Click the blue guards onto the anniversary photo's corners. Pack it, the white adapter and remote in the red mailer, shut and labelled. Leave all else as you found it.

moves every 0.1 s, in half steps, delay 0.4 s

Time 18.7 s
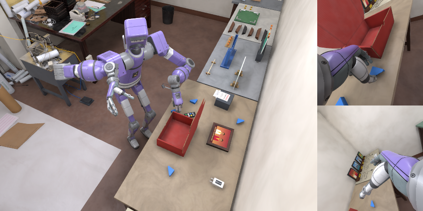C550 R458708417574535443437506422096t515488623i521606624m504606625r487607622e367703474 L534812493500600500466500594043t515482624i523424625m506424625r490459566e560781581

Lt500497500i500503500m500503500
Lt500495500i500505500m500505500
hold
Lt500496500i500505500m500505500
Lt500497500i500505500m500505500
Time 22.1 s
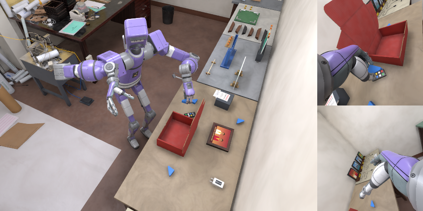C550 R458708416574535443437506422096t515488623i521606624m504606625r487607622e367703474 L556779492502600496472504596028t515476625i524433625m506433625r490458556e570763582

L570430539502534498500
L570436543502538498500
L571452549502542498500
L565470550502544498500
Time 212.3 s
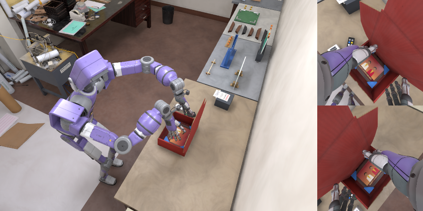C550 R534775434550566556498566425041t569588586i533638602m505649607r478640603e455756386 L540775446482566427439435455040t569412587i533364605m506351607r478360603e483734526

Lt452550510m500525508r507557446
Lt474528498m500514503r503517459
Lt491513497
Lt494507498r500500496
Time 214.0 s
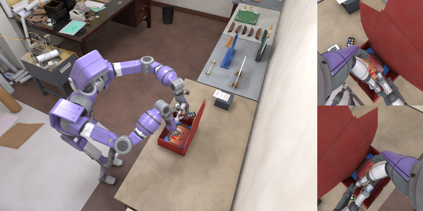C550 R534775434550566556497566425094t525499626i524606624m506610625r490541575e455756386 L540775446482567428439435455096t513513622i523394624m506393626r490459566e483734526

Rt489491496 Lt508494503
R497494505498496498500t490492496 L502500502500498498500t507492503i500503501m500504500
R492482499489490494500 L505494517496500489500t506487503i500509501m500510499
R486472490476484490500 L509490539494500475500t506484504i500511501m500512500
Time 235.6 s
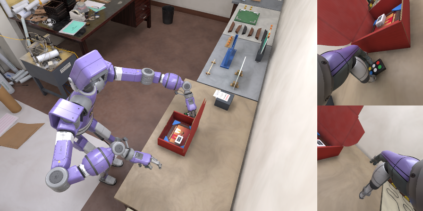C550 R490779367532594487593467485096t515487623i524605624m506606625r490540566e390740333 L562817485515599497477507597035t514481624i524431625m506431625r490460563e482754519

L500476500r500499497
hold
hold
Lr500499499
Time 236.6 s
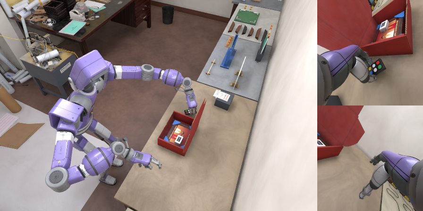C550 R490779367532594487593467485096t515487623i524605624m506606625r490540566e390740333 L562808485515599497477507597035t515481624i524431625m507431625r490458557e482750525

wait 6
L500496502500498500500
L499480506499494494500e491486540
L496460511498486486500
L489446518496478476500
L483438517495472470500
L475438508494470477500
L471442495491472485500
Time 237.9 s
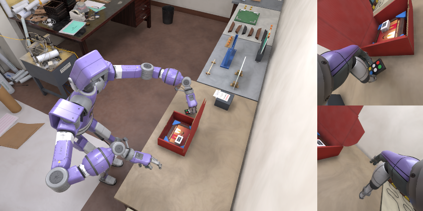C550 R490780367532594487593467485096t515487623i524605624m506606625r490540566e390740333 L562803486522598497471509595035t515481624i524431625m507431625r490458557e480748532

L468450479490474491500
L466460469491474497500
L466468455492476499500
L466476445492476501500e502488498
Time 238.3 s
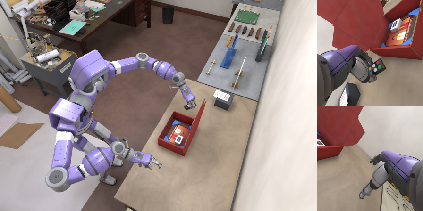C550 R490779367532594487593467485096t515487623i524605624m506606625r490540566e390740333 L559792488536593499456518588035t515481624i524431625m507431625r490458557e471741550

L464482433490474500500e513498484
L464486421488472500500
L464496407489470506500
L467502402493468515500
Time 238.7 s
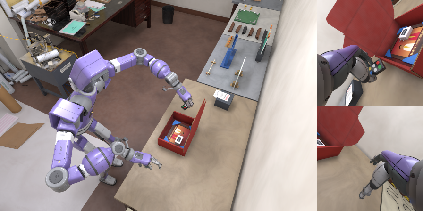C550 R490779367532594487593467485096t515487623i524605624m506606625r490540566e390740333 L551785478538593501440524577035t515481624i524431625m507431625r490458557e469737553

L471514401500466524500
L479522410505464530500e549498394
L485528434507470527500e537496406
L491526459505476519500
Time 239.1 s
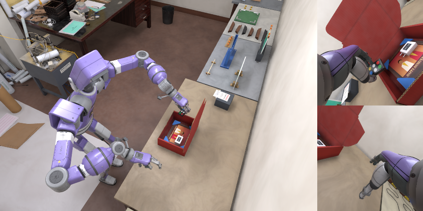C550 R490779367532594487593467485096t515487623i524605624m506606625r490540566e390740333 L544784462533594502426525563035t515481624i524431625m507431625r490458557e475740544

L497520484504488510500
L499506494
hold
hold
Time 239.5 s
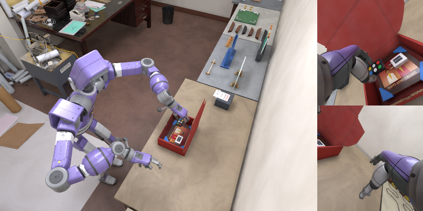C550 R490780367531594487593467484096t515487623i524605624m506606625r490540566e390740333 L540790448513598511411507545035t515481624i524431625m507431625r490458557e483740525

hold
hold
hold
hold
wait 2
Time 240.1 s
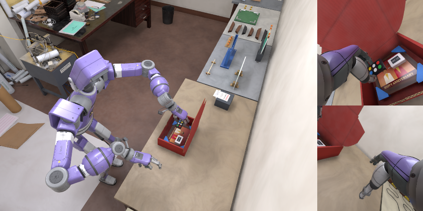C550 R490779367532594487593467485096t515487623i524605624m506606625r490540566e390740333 L540790448513599511411507545035t515481624i524431625m507431625r490458557e484740524

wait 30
L498522502500498500500
L498548502
L498572502
L500576500
L498576500e497532492
L500564500
L500548500
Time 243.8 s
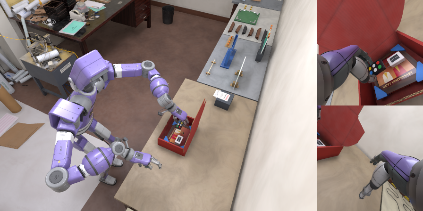C550 R490779367532594487593467485096t515487623i524605624m506606625r490540566e390740333 L540798448513599511410507544035t515481624i524431625m507431625r490458557e483745524

L500530500t500488498i500506499m499505498r500499499
L500514500t500496500i500502500m500502500r500499500
L500504500t500501500i500499500m500499500r500501500
Lm500499500r500501501
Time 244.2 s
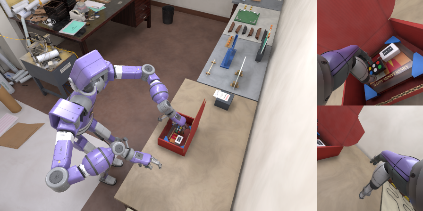C550 R490779367532594487593467485096t515487623i524605624m506606625r490540566e390740333 L540812448513599511410507544035t515481624i524431625m507431625r490458557e482751522

L500502500502500500500t501502500i500498500m500498500
Lt501503500i500498500m500498500
Lt501505500i500496500m500496500
Lt501506500
Lt501506500
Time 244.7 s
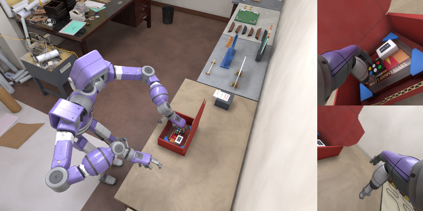C550 R490779367532594487593467485096t515487623i524605624m506606625r490540566e390740333 L540813448513599511410507544038t514483624i524430626m507429625r490458557e482752522

hold
L500498502t501504500
L500476502
L500446500t500502500
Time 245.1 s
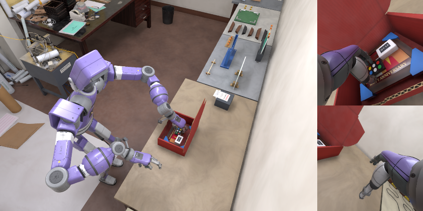C550 R490779367532594487593467485096t515487623i524605624m506606625r490540566e390740333 L540813448513598512410507544045t515486624i524426626m507425625r490458557e482752521

L500416498t500497500i500497500m500498500r500501503e506456509
R500500500 L500404500t500495501r500501505e506450509
L500414500t500495501r500501506e505456507
L500440500r500501505e503470504
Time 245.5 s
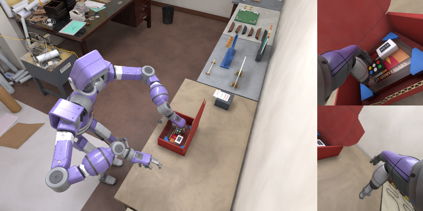C550 R490780367532594487593467485096t515487623i524605624m506606625r490540566e390740333 L540810448513598512410507544049t515490624i524425626m507425625r490458557e483749522

L500466500t500498500r500501504
hold
hold
hold
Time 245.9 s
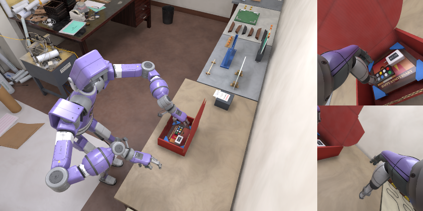C550 R490780367531594487593467485096t515487623i524605624m506606625r490540566e390740333 L539792448513598512410507544047t515485625i524423626m507423626r490459563e483741524

hold
hold
hold
hold
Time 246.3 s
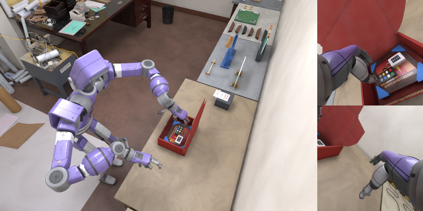C550 R490779367532594487593467485096t515487623i524605624m506606625r490540566e390740333 L539790448513598512410507544046t516484625i524423626m507423626r490460566e483740524

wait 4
R502498514500484502500t500508502i500495501m500497500 L490480514500504500500t499502500i500498500m500497500
R505500530501468504500t500514502i500489501m500492500 L479460530500510502500t499508500i500492500m500492500
R504506550501452504500t500516501i500486501m500488500 L466440552496514503500
R501516565498442502500t500512500i500489500m500488500 L457438566490512504500
R499518567498436500500t500508500i500491500m500488500 L460442564475492506500
R497512563500436500500i500496500m500495500 L466454552461470511500
R496496547502444498500i500497500m500495500 L475466543454456516500e463498559
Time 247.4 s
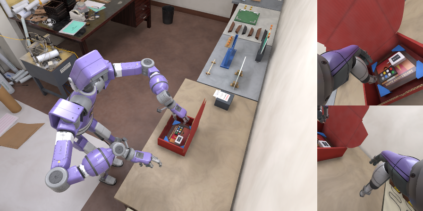C550 R491780371531595492595468498086t515498625i524597626m506601625r490540566e390739333 L537785452513598511412506548055t515488625i524418626m507418626r490460566e481737532

R496484533502450498500t500504500i500499500m500499500r500500499 L478470538454452518500
R495478521499460496500t500513499i500496500m500495499r500500497e506484499 L479470534455454522500
R496478513499468496500t500502500i500499500m500498500r500500499 L479470534456454526500
R497486507500482498500t500496500m500499500r500500501 L479472532456454530500
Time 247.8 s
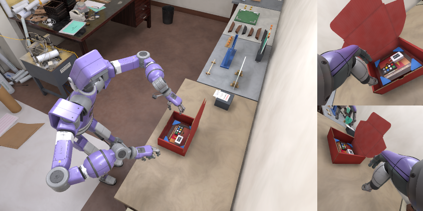C550 R491782386532595507585469543064t515508625i524586626m506588625r490540566e392739333 L528773464507599488406511532062t515492625i524415626m507415625r490460566e473736548

L479472530457456532500
Ri500501500 L480472528459458535500
L482472525460460539500
L486472523461460543500
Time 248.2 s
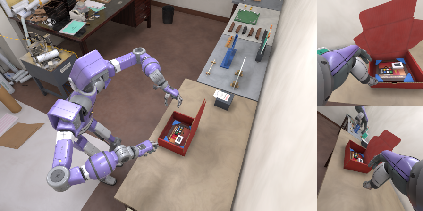C550 R490778389532594513573467560055t515514625i524584626m506585625r490540565e393737333 L524768469501593463400502502062t515492625i524415626m507415625r490460566e466736557

L487474520463464545500
L487478516467468546500e484490515
L489480516469470546500
L492482512474478537500
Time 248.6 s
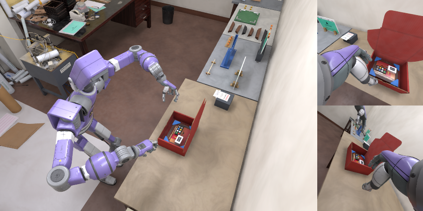C550 R490778389531594514572467561061t515509625i524585626m506585625r490540566e393737333 L520760474493574433409468474062t515492625i524415626m507415625r490460566e461735562

L493488507482486525500
L496494503490492514500
L498498500
hold
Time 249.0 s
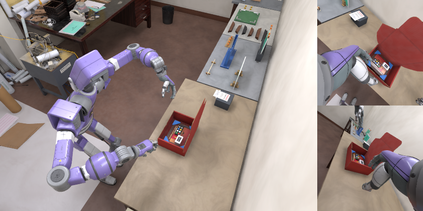C550 R490778389531594514572467561061t515509625i524585626m506585625r490540566e393737333 L517756477489556418428439467062t515492625i524415626m507415625r490460566e458734565

hold
B501502499
B504505496
B508511493
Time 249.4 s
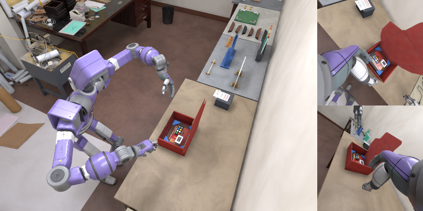C550 R490778389531594514572467561061t515509625i524585626m506585625r490540566e393737333 L516754477489550414435431468062t515492625i524415626m507415625r490460566e457734565

B512517489
B516523485
B519528481
B522531479
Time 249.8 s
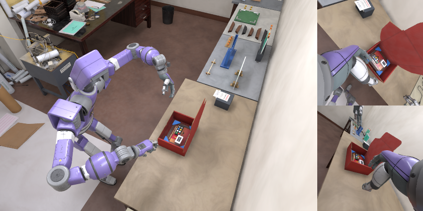C550 R491778390532594513573467560061t515509625i524585626m506585625r490540566e393737334 L519754477488550415435431469062t515492625i524415626m507415625r490460566e460734566

B524534478
B526536476
B526537475
B527537475
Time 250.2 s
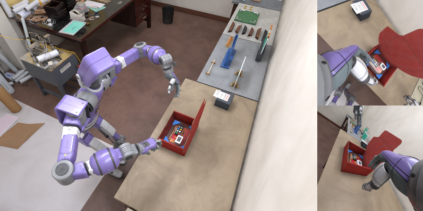C550 R498778394532594511576467556061t515509625i524585626m506585625r490540566e397737343 L531754479483550415433431472062t515492625i524415626m507415625r490460566e475734570

B526536476
R500500498 B525535477
B522532478
B520528481
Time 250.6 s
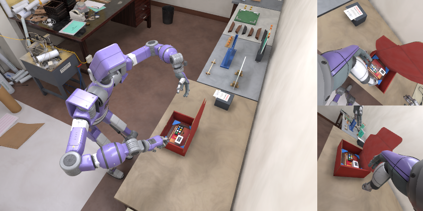C550 R507778397533594509579467551061t515509625i524585626m506585625r490540566e403737353 L544754480478550416432431477062t515492625i524415626m507415625r490460566e497734575

B517524484
B513518488
B509513491
hold
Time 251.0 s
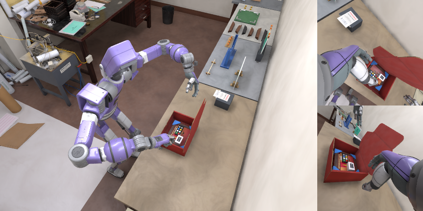C550 R515778400533594507582467546061t515509625i524585626m506585625r490540566e409737363 L558754481473550418430431481062t515492625i524415626m507415625r490460566e517734578

hold
hold
hold
hold
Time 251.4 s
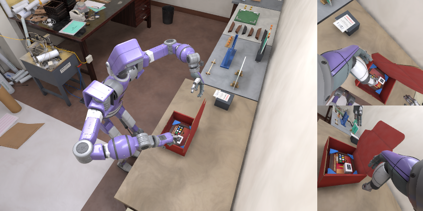C550 R519778401533594506584467544061t515509625i524585626m506585625r490540566e412737367 L564755480470550419430431483062t515492625i524415626m507415625r490460566e525734579

R502498502500498500500 L502500502498500502500
R500486500500486498500 L498496502496496513500
R502472500499472496500 L496492503495492527500
R508454497499460492500 L497488507491486544500
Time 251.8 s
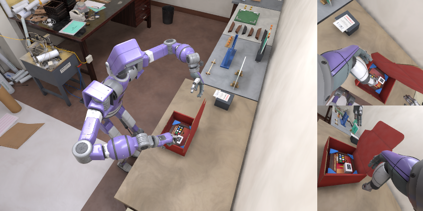C550 R519778400533594506584467544061t515509625i524585626m506585625r490540566e411737366 L563754480470550419430431483062t515492625i524415626m507415625r490460566e525734579

R515440493498452490500 L499486506487484553500
R526426483496442487500 L499486506486484561500
R538422475495436485500 L497486505486486563500
R552430471497436480500 L498486502488490563500
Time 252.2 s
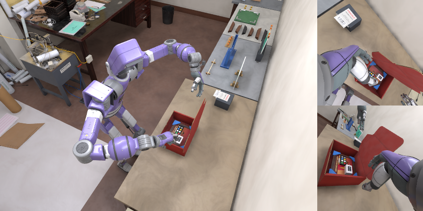C550 R519773400534593512574466557061t515509625i524585626m506585625r490540566e414737366 L563753481467542415444419482062t515492625i524415626m507415625r490460566e525734578

R562438471496436478500e632492522 L502484498491490564500
R565454475494440477500e634480534 L514472477501492563500
R559470480494446477500 L528464453512494561500
R544488486495458481500 L543480434520496555500
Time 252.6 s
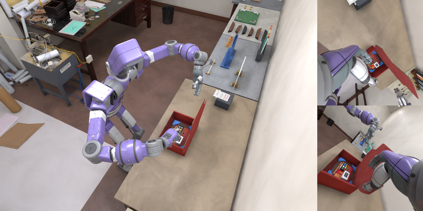C550 R526758396537590525540461583061t515509625i524585626m506585625r490540566e431738367 L562749481463518409486402487062t515492625i524415626m507415625r490460566e527736576

R527496493496470487500 L553504430521496551500e548482368
R514500498497484492500 L549522445517496538500
L536522463510496525500
R500502500498500500500 L519516482
